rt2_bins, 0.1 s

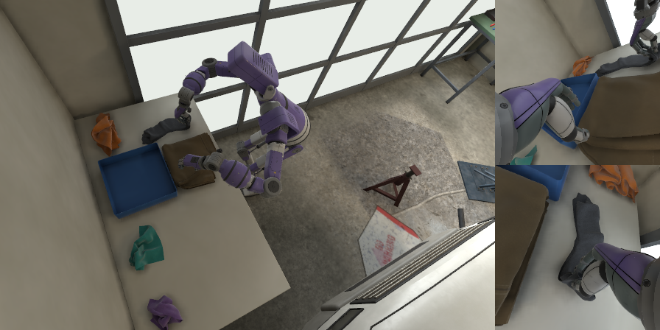R 505 -103 52, -46 4 -89, 88 -8 -46, 1, tips 15 42 122, 22 58 125, 4 58 124, -13 55 122. L 526 265 164, 15 -8 -99, -85 50 -17, 51, tips 15 -14 124, 21 -80 126, 4 -80 126, -12 -81 122. Base. Camera 562 938 1469, -22 -43 -87, -97 21 15

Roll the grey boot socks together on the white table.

0 132 128 126 128 138 131 255 128 128 128 128 128 128 128 128 128 128 128 128 128 128 128 128 128 128 118 128 128 128 128 128 128 128 128 128 128 128 128 128 128 128
